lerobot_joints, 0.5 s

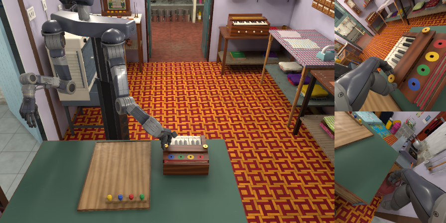R joints -34 10 32 114 12 -89 -26, 440 -118 998, 0 0 -100, 86 50 0, 64, tips 15 7 125, 24 86 125, 6 86 125, -10 40 66, -22 39 59. L joints 45 43 13 54 -43 -115 115, 269 603 940, -1 0 -100, 100 -1 -1, 29, tips 15 -25 124, 24 -69 125, 6 -69 125, -10 -40 66, -22 -39 59. Torso joints 708. Base. Camera 1244 1050 1890, -75 -34 -56, -41 91 0
{"right_j1.pos": -33.6, "right_j2.pos": 9.7, "right_j3.pos": 31.9, "right_j4.pos": 113.7, "right_j5.pos": 12.2, "right_j6.pos": -89.0, "right_j7.pos": -26.2, "right_grip.pos": 66, "right_thumb_x.pos": 15.2, "right_thumb_y.pos": 7.3, "right_thumb_z.pos": 124.5, "right_index_x.pos": 23.7, "right_index_y.pos": 86.1, "right_index_z.pos": 125.5, "right_middle_x.pos": 6.5, "right_middle_y.pos": 86.2, "right_middle_z.pos": 125.4, "right_ring_x.pos": -10.0, "right_ring_y.pos": 40.0, "right_ring_z.pos": 65.6, "right_little_x.pos": -21.7, "right_little_y.pos": 39.4, "right_little_z.pos": 59.3, "left_j1.pos": 45.0, "left_j2.pos": 42.7, "left_j3.pos": 12.8, "left_j4.pos": 54.3, "left_j5.pos": -42.7, "left_j6.pos": -115.1, "left_j7.pos": 114.6, "left_grip.pos": 30, "left_thumb_x.pos": 15.5, "left_thumb_y.pos": -24.9, "left_thumb_z.pos": 124.4, "left_index_x.pos": 23.5, "left_index_y.pos": -68.9, "left_index_z.pos": 125.4, "left_middle_x.pos": 6.0, "left_middle_y.pos": -69.0, "left_middle_z.pos": 125.0, "left_ring_x.pos": -10.2, "left_ring_y.pos": -39.9, "left_ring_z.pos": 66.2, "left_little_x.pos": -21.6, "left_little_y.pos": -39.0, "left_little_z.pos": 59.5, "t1.pos": 708.5, "forward.pos": 0.0, "left.pos": 0.0, "turn_left.pos": 0.0}

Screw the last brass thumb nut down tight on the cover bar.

{"right_j1.pos": -33.6, "right_j2.pos": 9.7, "right_j3.pos": 31.9, "right_j4.pos": 113.7, "right_j5.pos": 12.2, "right_j6.pos": -89.0, "right_j7.pos": -26.2, "right_grip.pos": 67, "right_thumb_x.pos": 15.2, "right_thumb_y.pos": 7.6, "right_thumb_z.pos": 124.5, "right_index_x.pos": 23.7, "right_index_y.pos": 86.0, "right_index_z.pos": 125.5, "right_middle_x.pos": 6.4, "right_middle_y.pos": 86.3, "right_middle_z.pos": 125.4, "right_ring_x.pos": -10.1, "right_ring_y.pos": 40.0, "right_ring_z.pos": 65.4, "right_little_x.pos": -21.4, "right_little_y.pos": 39.5, "right_little_z.pos": 59.3, "left_j1.pos": 44.9, "left_j2.pos": 41.4, "left_j3.pos": 11.9, "left_j4.pos": 56.4, "left_j5.pos": -42.6, "left_j6.pos": -114.3, "left_j7.pos": 111.7, "left_grip.pos": 19, "left_thumb_x.pos": 14.5, "left_thumb_y.pos": -27.7, "left_thumb_z.pos": 124.5, "left_index_x.pos": 23.5, "left_index_y.pos": -59.7, "left_index_z.pos": 125.5, "left_middle_x.pos": 6.0, "left_middle_y.pos": -61.2, "left_middle_z.pos": 125.1, "left_ring_x.pos": -10.2, "left_ring_y.pos": -39.8, "left_ring_z.pos": 66.2, "left_little_x.pos": -21.5, "left_little_y.pos": -39.3, "left_little_z.pos": 59.4, "t1.pos": 708.5, "forward.pos": 0.0, "left.pos": 0.0, "turn_left.pos": 0.0}
